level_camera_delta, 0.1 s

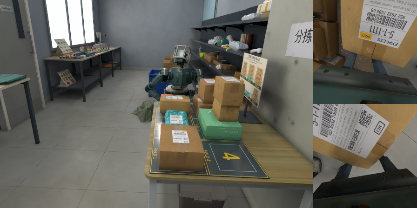R 143 1012 2163, -4 100 4, -75 -1 -66, 76. L 324 1012 2089, 5 98 -18, 2 18 98, 45. Base. Camera 1307, 1 34 94, 100 -3 0

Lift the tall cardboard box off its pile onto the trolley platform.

R505499499500499499515 L493499506501502502499 B500500500
